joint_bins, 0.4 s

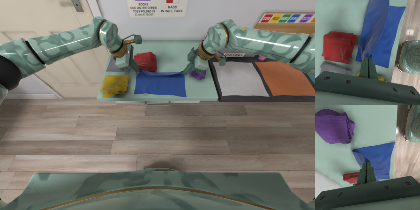R joints 94 37 -96 86 -108 69 -59, 597 -141 851, 17 33 -93, -99 7 -16, 2. L joints 89 31 -87 81 -114 73 -64, 609 100 855, 17 -36 -92, -98 1 -19, 1. Torso joints 255. Base. Head 0 60. Camera 168 0 1272, 50 0 -87, 0 -100 0

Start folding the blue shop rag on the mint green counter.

119 135 124 147 114 116 147 0 117 137 125 148 115 117 147 1 128 128 128 128 128 128
